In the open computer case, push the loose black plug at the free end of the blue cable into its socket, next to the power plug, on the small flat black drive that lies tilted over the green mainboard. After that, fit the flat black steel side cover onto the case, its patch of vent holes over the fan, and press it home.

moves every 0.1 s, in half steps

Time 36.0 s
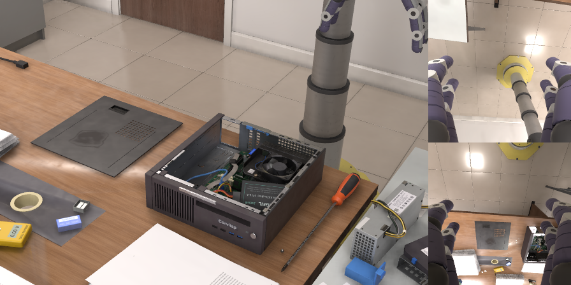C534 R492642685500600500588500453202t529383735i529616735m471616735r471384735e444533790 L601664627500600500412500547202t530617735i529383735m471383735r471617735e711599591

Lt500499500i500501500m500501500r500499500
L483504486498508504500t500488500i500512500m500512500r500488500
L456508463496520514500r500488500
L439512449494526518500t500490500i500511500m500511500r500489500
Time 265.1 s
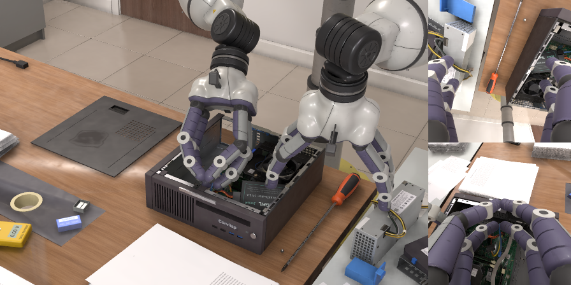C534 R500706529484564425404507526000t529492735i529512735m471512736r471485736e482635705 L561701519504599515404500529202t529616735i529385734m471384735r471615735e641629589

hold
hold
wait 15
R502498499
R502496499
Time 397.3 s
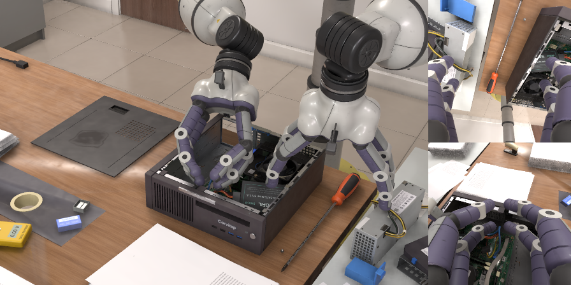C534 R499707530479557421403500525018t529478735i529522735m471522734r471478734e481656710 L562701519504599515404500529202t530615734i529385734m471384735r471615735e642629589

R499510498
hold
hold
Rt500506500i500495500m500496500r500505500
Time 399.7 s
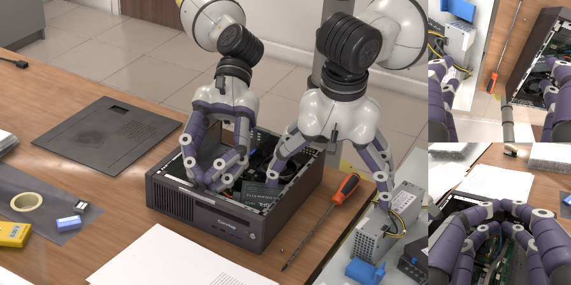C534 R499709530479553418403500525000t529492736i529512736m471515736r471488736e481659711 L562701519504599515404500529202t530615734i529385734m471384735r471615735e642629589

R504502499
hold
hold
hold
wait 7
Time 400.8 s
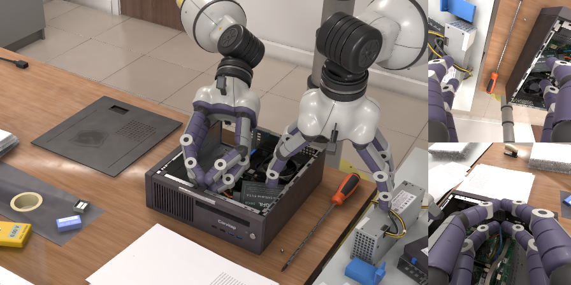C534 R499709530479553418403500525000t529492736i529512736m471515736r471488736e481659711 L562701519504599515404500529202t530615734i529385734m471384735r471615735e642629589

hold
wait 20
R503498503498500501500e494496502
R505496506496500501500
R504494507494500502500
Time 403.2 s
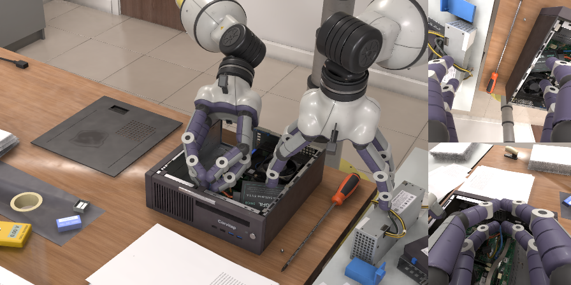C534 R500708531478551417403500525000t529492736i529512736m471515736r471488736e480659712 L562700519504599515404500529202t530615734i529385734m471384735r471615735e642629589

R501498507494500502500
R502498506496500501500
R504498507494500499500
R506496508493498501500
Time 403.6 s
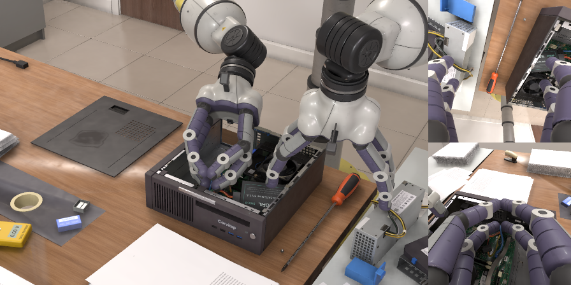C534 R501708533478548415403500525000t529492736i529512736m471515736r471488736e478662714 L562701519504599515404500529202t530615734i529385734m471384735r471615735e642629589

R504498507491500502500e496528514
R504498507491500502500e500538516
R504498507493500504500e503538516
R499500506
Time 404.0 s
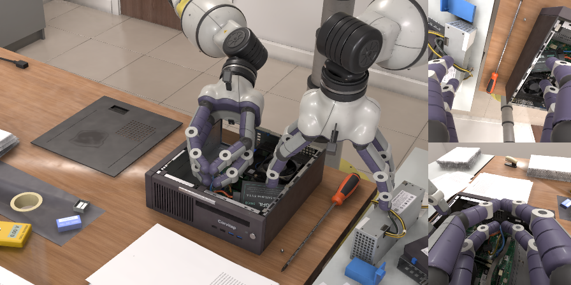C534 R502707534478543413403500525000t529492736i529512736m471515736r471488736e478668717 L562701519504599515404500529202t530615734i529385734m471384735r471615735e642629589

hold
hold
R500500500
hold
hold
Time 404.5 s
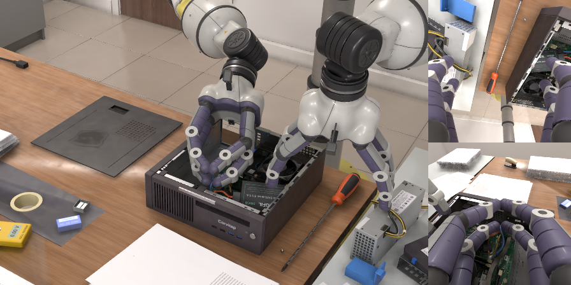C534 R501707534477543412403500525000t529492736i529512736m471515736r471488736e478669717 L562701519504599515404500529202t530615734i529385734m471384735r471615735e642629589

hold
hold
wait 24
R497502497503500497500
R496502493506500498500
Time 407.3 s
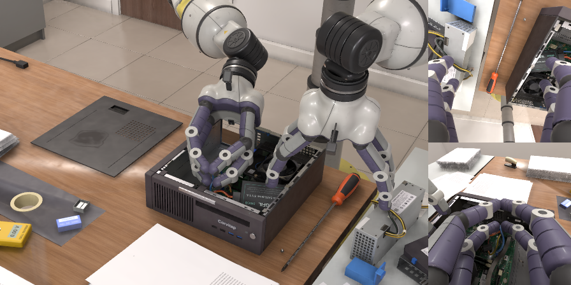C534 R501707534477543413403500525000t529492736i529512736m471515736r471488736e478669717 L562701519504599515404500529202t530615734i529385734m471384735r471615735e642629589

R497500490509500498500
R498498491510500497500
R496500493510500497500
R498500494509500498500
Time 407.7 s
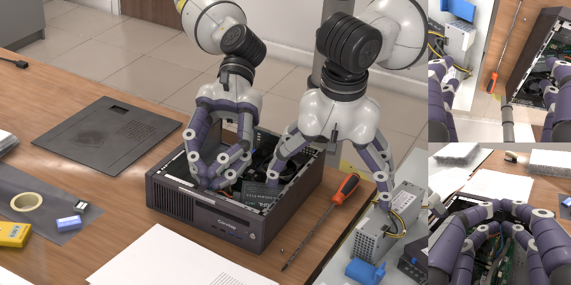C534 R501707532478549416403500525000t529492736i529512736m471515736r471488736e480665714 L562701519504599515404500529202t530615734i529385734m471384735r471615735e642629589

R496500493509500498500
R495498491510500497500
R494500492510500497500
R498500494509500498500
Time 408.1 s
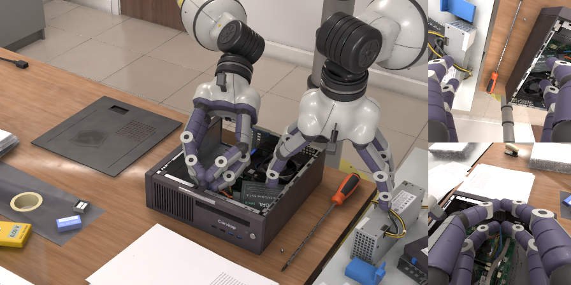C534 R500708530480555419403500525000t529492736i529512736m471515736r471488736e483660711 L562701519504599515404500529202t530615734i529385734m471384735r471615735e642629589

R499500496
hold
hold
hold
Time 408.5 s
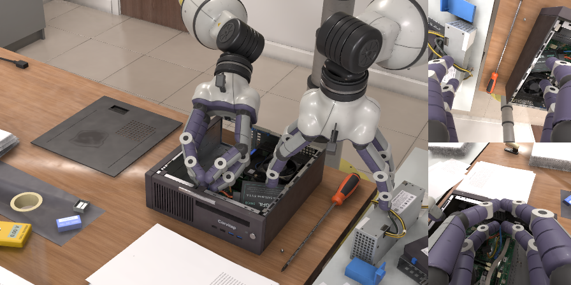C534 R499708530480557421403500525000t529492736i529512736m471515736r471488736e484659710 L562701519504599515404500529202t530615734i529385734m471384735r471615735e642629589

hold
hold
hold
hold
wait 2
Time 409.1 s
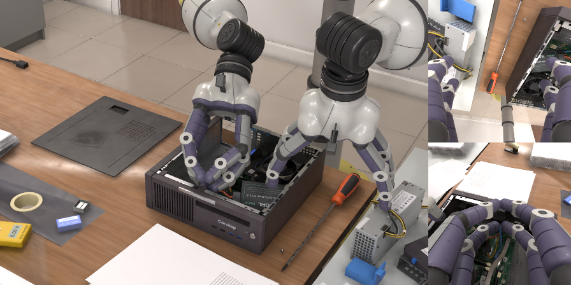C534 R500708530480557420403500525000t529492736i529512736m471515736r471488736e484659710 L562701519504599515404500529202t530615734i529385734m471384735r471615735e642629589

hold
hold
hold
hold
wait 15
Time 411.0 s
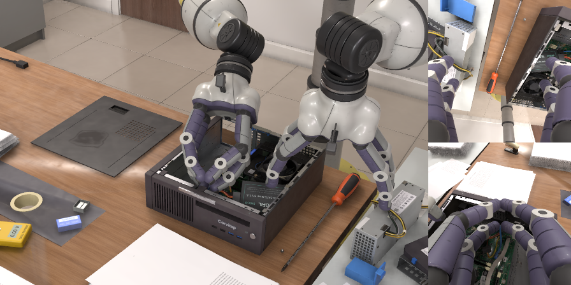C534 R500708530480557420403500525000t529492736i529512736m471515736r471488736e484659710 L562701519504599515404500529202t530615734i529385734m471384735r471615735e642629589

hold
Rt500514493
Rt500509495i500485492m500485493r500514493
Rt500496497i500498496m500497496r500501496
Rt500488499i500509499m500506499r500492499
Rt500488500i500510500m500508500r500490500
Rm500508501r500490501
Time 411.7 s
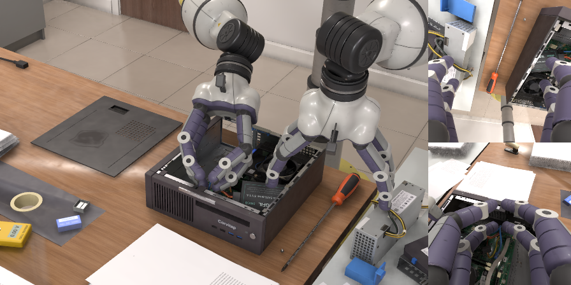C534 R499708530480557420403500525011t529481734i529518734m471519734r471482735e484659710 L562701519504599515404500529202t530615734i529385734m471384735r471615735e642629589

Ri500504500m500503500r500496500
hold
R500498500
R498488501
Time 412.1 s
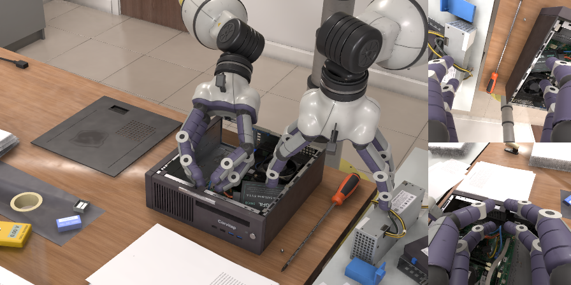C534 R500708530480557420403500525017t529479735i529522735m471522734r471478735e484659710 L562701519504599515404500529202t530615734i529385734m471384735r471615735e642629589

R497474503e489484499
R495462507e483478498
R495460509
R497474505
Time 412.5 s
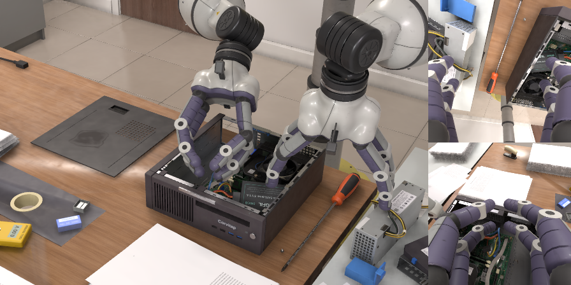C534 R499700531480557420403500525018t529479735i529522735m471522734r471478735e480656711 L562700519504599515404500529202t530615734i529385734m471384735r471615735e642629589

hold
hold
hold
R486478509503502497500t500495500i500505500m500504500r500496500
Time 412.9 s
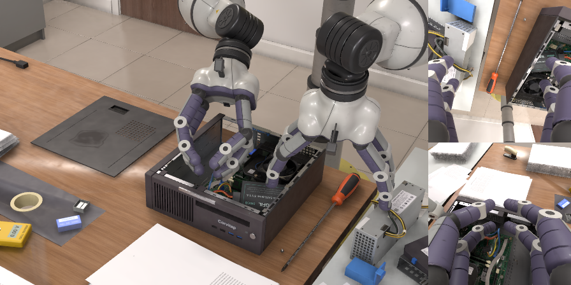C534 R498699532480557421403500525018t529478735i529522735m471522734r471478735e480656711 L562701519504599515404500529202t530615734i529385734m471384735r471615735e642629589

R473460517508504494500t500483500i500517500m500516500r500484500
R466462525514506488500t500475500i500525500m500525500r500475500
R469478531520508483500e485464497
R471492534523510481500e492462491
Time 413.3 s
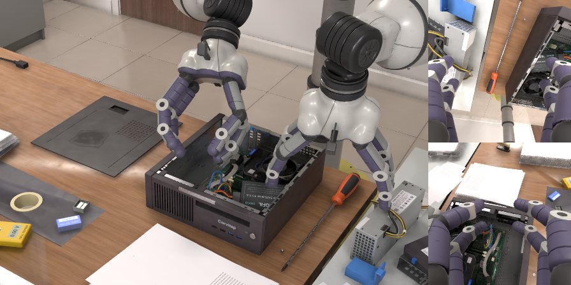C534 R492693538482567428405506530067t529453735i529546735m471546734r471454735e476650711 L562701519504599515404500529202t530615734i529385734m471384735r471615735e642629589

R473496536526510478500
R474498537526510478500
R474498537526512478500
R472500539529512478500
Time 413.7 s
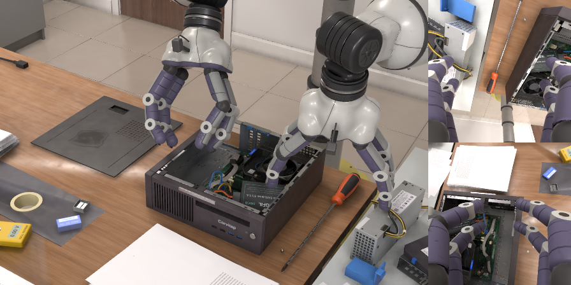C534 R486694547489581443409515540070t529452735i529547735m471548734r471452735e475644710 L562701519504599515404500529202t530615734i529385734m471384735r471615735e642629589

R473498536527510480500
R474500535526510481500
R474510532521510482500
R480522522517510486500
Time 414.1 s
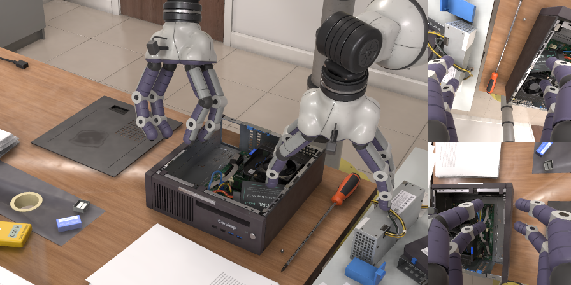C534 R481695554498591458415521548070t529452735i529548735m471548734r471452735e479638707 L562701519504599515404500529202t530615734i529385734m471384735r471615735e642629589

R482534515514506491500
R488544507
R492548499503502500500 L496500501
R493548495 L473504512
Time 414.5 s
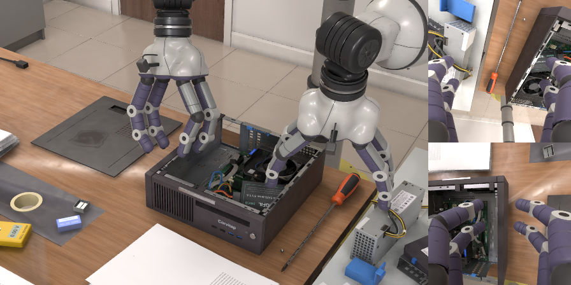C534 R479705556501593462417521551070t529452735i529548735m471548734r471452735e483638705 L561701520504599515404500529202t530615734i529385734m471384735r471615735e642629589

R498540491 L453508521
R501534492 L441510526499500498500
R502528490t500505500i500495500m500495500r500505500 L441510523497502500500
R501516494 L449516517496504501500
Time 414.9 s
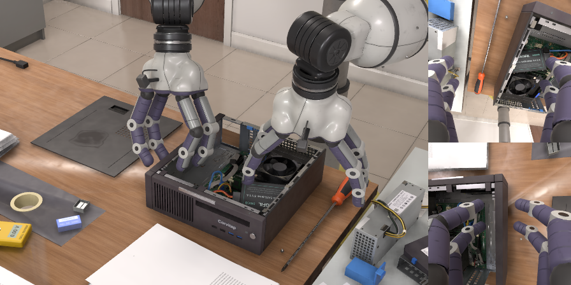C534 R479712554501593463417521551064t529455735i529545735m471545734r471454735e488639703 L548703525505599515404500530202t530615734i529385734m471384735r471615735e632629592

Rt500506500i500495500m500495500r500505500 L456518510496506501500
Rt500505500i500495500m500495500r500505500 L458522506496508501500
Rt500505500i500495500m500495500r500505500 L462524501493510501500
Rt500505500i500495500m500496500r500505500 L472526497491510502500
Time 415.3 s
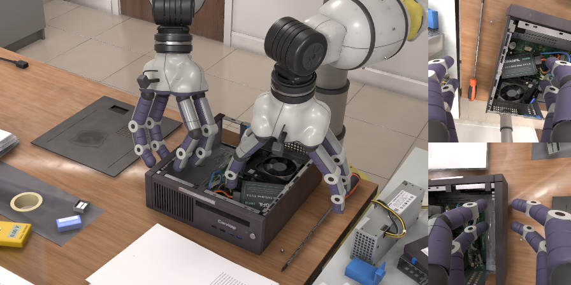C534 R479712554500593462417521551051t529462735i529539734m471539734r471461735e488640703 L540708525505599511407501536202t530615734i529385734m471384735r471615735e623629595

R502500499t500505500i500495500m500496500r500505500 L479528494491510502500
Rt500505500i500495500m500496500r500505500 L485530492491508502500
Rt500505500i500495500m500496500r500505500 L486530493494506502500
Rt500505500i500495500m500496500r500505500 L492530496497504503500
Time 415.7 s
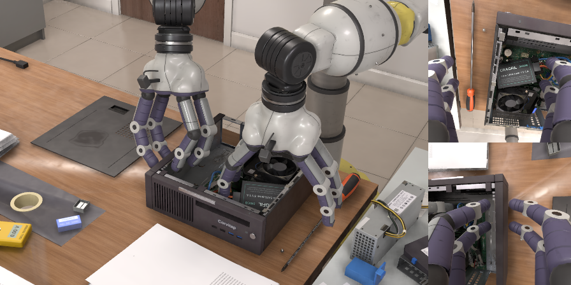C534 R479712554500593462417521551039t529469735i529533734m471534734r471467735e488640703 L537715524505600506409502541202t530615734i529385734m471384735r471615735e621632597

Rt500505500i500495500m500496500r500505500 L497526497498502501500
Rt500505500i500495500m500496500r500505500
Rt500505500i500495500m500496500r500505500 L500504500
Rt500505500i500495500m500496500r500505500
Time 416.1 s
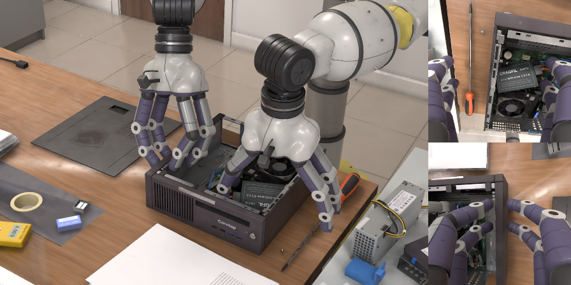C534 R479712554500593462417521551026t529475735i529527734m471530734r471473735e488640703 L537717524505600506409502542202t530615734i529385734m471384735r471615735e621633597

R500500500t500505500i500495500m500496500r500505500
Rt500505500i500495500m500496500r500505500
Rt500505500i500495500m500496500r500505500
Rt500501500i500495500m500496500r500505500
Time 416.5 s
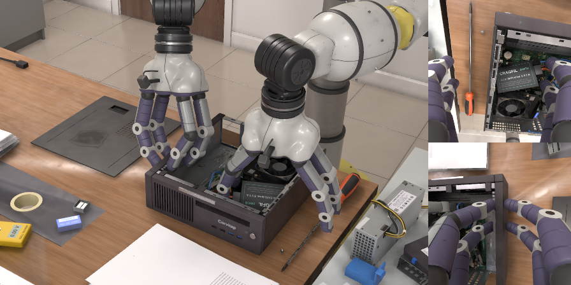C534 R479712554500593462417521551016t529480735i529522735m471526734r471479735e488640703 L537717524505600506409502542202t530615734i529385734m471384735r471615735e622634597

Ri500499500m500501500r500505500
Ri500500499m500501500r500505500
Rr500505500
Rr500505500
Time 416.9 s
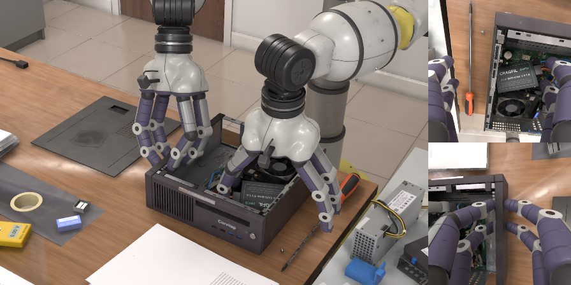C534 R479712554500593462417521551017t529480735i529522734m471526735r471485735e488640703 L537717524505600506409502542202t530615734i529385734m471384735r471615735e622634597

Rr500505500
Rr500505500
Rt500507497i500491497m500490497r500509496 L501504502
Rt500519492i500475490m500474490r500523488 L501506504500498500500
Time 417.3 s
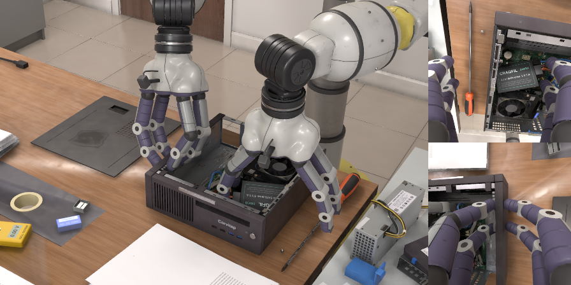C534 R479712554500593462417521551014t529481734i529520734m471524734r471492733e488640703 L537718524505600506409502541202t530615734i529385734m471384735r471615735e622634597

Rt500528486i500461481m500461481r500535479 L502506506
Rt500530485i500461479m500460480r500534479 L504504505
Ri500462480m500462481r500533480 L503506503
Rr500532482 L503506503500498500500
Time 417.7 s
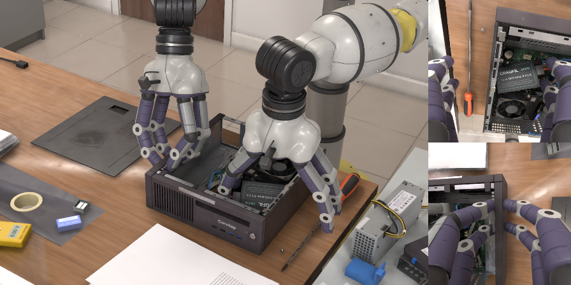C534 R479713554499593463416520551011t529482734i529518733m471521733r471494731e488640703 L537719525505600506409502541202t530615734i529385734m471384735r471615735e624635596

L503506503
L503504503
hold
L500500500
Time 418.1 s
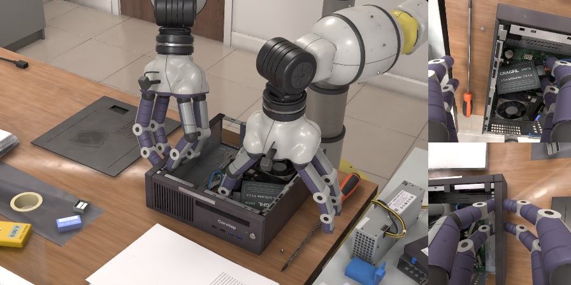C534 R479713554499593463416519551011t529482734i529518733m471521733r471494731e489639703 L538720525504600506408502540202t530615734i529385734m471384735r471615735e625636595

hold
hold
Lt499500500
L501500502
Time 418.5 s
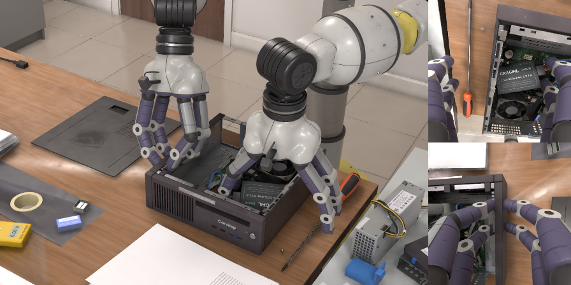C534 R479713554499593463416519551011t529482734i529518733m471521733r471494731e489639703 L538720525504600506408502540202t529615734i529385734m471384735r471615735e625636595

L501502502
hold
L503502500t500500501
L503502500
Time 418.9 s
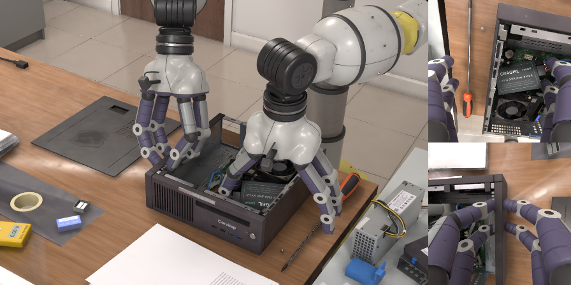C534 R479713554499593463416519551011t529482734i529518733m471521733r471494731e489639703 L538720525504600506408502540202t529616735i529385734m471384735r471615735e626636595

L504504502
hold
L503502500t501498500
Rr500531483
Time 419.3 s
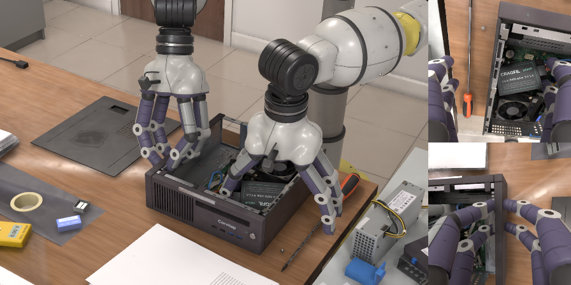C534 R479713554499593463416519551011t529482734i529518733m471521733r471494731e489639703 L538721525504600506408501540202t530616735i529385734m471384735r471615735e627637595

hold
Lt500498500
Lt500497501
hold
